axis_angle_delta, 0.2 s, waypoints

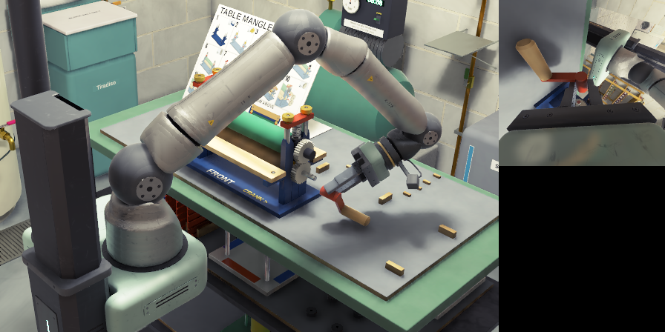R 413 -154 98, -73 42 -54, -65 -18 74, 21. Base. Camera -645 -963 904, 62 61 -50, 71 -70 2

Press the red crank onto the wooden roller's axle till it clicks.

position: 0.9 1.4 0.5; rotation: -0.47 0.65 -0.59 10.6; gripper: 0.0
base: 0.0 0.0 0.0
